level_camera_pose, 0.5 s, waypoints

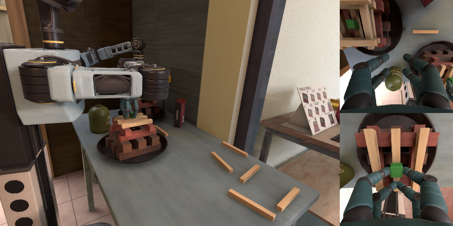R -176 296 819, 0 100 0, 55 0 -83, 17, tips 19 -16 130, 19 17 130, -19 5 130, -19 -4 130. L -180 202 1138, 0 100 0, 55 0 -84, 27, tips 18 21 131, 19 -22 131, -19 -22 131, -19 22 131. Base. Camera 1321, 2 32 95, 100 -5 0
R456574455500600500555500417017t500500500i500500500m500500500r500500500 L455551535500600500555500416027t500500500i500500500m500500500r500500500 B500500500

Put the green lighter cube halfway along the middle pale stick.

R456574455500600500555500417022t500497500i500503500m500504500r500496500 L455551535500600500555500416028
